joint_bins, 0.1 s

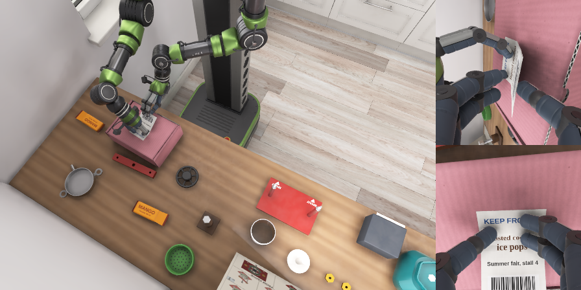R joints -11 10 77 40 -79 99, 518 -68 901, 1 0 -100, -5 -100 0, 25, tips 0 -21 145, 12 21 146, -12 20 147. L joints -55 -6 90 -18 -72 56, 437 -64 928, 88 -5 -47, -47 3 -88, 15, tips 0 17 146, 12 -15 146, -12 -15 147. Torso joints 800. Base. Camera 799 508 1965, -32 -22 -92, -46 88 -5

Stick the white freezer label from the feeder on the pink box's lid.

128 128 128 128 128 128 49 128 128 128 128 128 128 128 128 128 128 128 128 128 128 128 31 128 128 128 128 128 128 128 128 128 128 128 128 128
